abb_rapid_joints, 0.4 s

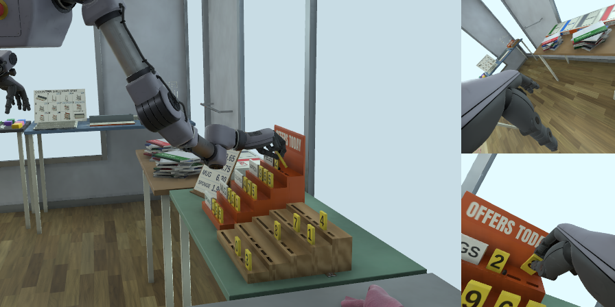R joints -4 27 62 -71 -46 128, 454 -623 225, 43 -53 -73, 25 -71 66, 0, tips 15 39 123, 21 55 125, 5 54 124, -12 42 56, -28 40 51. L joints 24 24 90 24 -77 0, 593 425 346, 0 0 -100, -100 0 0, 96, tips 15 12 123, 26 -105 124, 5 -106 125, -16 -106 122, -40 -102 103. Torso joints 715. Base. Camera -1168 -868 547, 95 24 -19, 24 -97 -2
T_ROB_R: MoveAbsJ [-3.6,27.3,62.2,-71.2,-46.0,128.4], vmax, fine, tool0;
T_ROB_R: g_MoveTo 0.4;
T_ROB_R: Set_thumb [14.6,38.9,123.2];
T_ROB_R: Set_index [21.1,54.5,124.7];
T_ROB_R: Set_middle [5.0,54.1,124.3];
T_ROB_R: Set_ring [-11.7,42.4,56.0];
T_ROB_R: Set_little [-27.7,40.1,50.5];
T_ROB_L: MoveAbsJ [23.7,24.2,89.9,24.1,-76.6,-0.1], vmax, fine, tool0;
T_ROB_L: g_MoveTo 96.0;
T_ROB_L: Set_thumb [15.0,12.0,123.1];
T_ROB_L: Set_index [25.9,-105.4,124.4];
T_ROB_L: Set_middle [5.0,-106.2,125.3];
T_ROB_L: Set_ring [-16.1,-106.3,121.7];
T_ROB_L: Set_little [-39.7,-102.0,103.2];
Set_torso [715.2];
Set_base [0.0,0.0,0.0];

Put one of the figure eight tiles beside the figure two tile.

T_ROB_R: MoveAbsJ [1.7,25.6,55.3,-75.6,-44.2,131.0], vmax, fine, tool0;
T_ROB_R: g_MoveTo 0.2;
T_ROB_R: Set_thumb [21.0,77.6,100.0];
T_ROB_R: Set_index [19.1,34.2,114.6];
T_ROB_R: Set_middle [5.0,36.4,114.0];
T_ROB_R: Set_ring [-11.6,42.0,56.2];
T_ROB_R: Set_little [-27.4,39.7,51.2];
T_ROB_L: MoveAbsJ [23.8,24.2,89.8,24.2,-76.6,-0.1], vmax, fine, tool0;
Set_base [0.2,0.1,0.0];
